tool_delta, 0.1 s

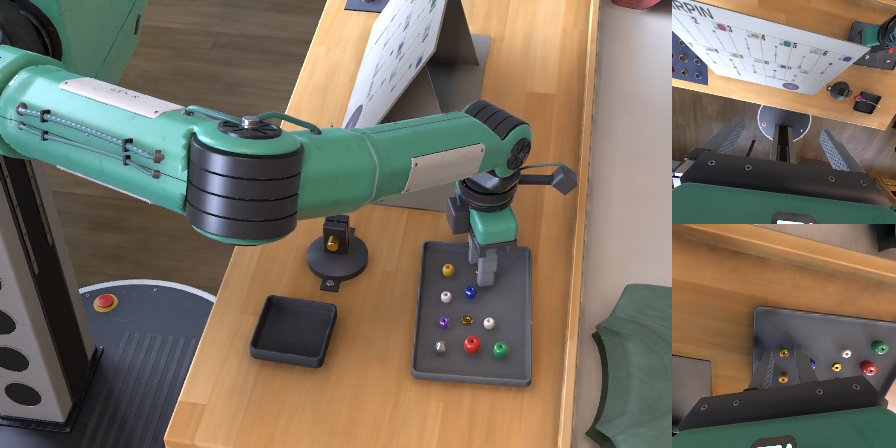R 150 1032 981, 0 100 0, 18 0 -98, 30. L -29 682 1262, 0 100 0, -16 0 -99, 110. Camera 1901, -2 70 72, 100 3 0

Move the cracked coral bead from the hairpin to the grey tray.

R500500491500500500500 L500500500
